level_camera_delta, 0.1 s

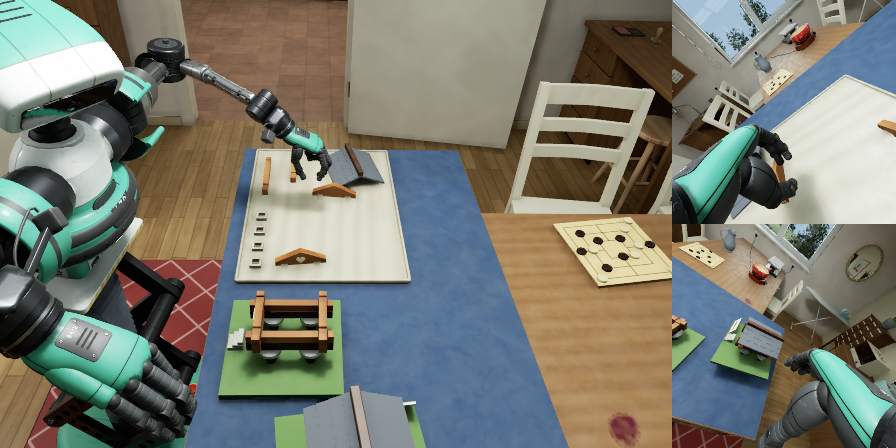R -204 514 309, 0 100 0, 99 0 -13, 96, tips 15 -12 123, 21 106 124, 4 106 125, -13 107 122, -28 104 102. L -43 780 1119, 7 100 0, -100 7 -3, 26, tips 15 -26 124, 24 -67 125, 6 -67 125, -10 -40 66, -22 -39 59. Base. Camera 915, 2 64 76, 100 -3 0

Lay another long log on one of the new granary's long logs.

R500500500 L490512564501500503499t500500500i500500500m500500500r500500500l500500499 B500500500
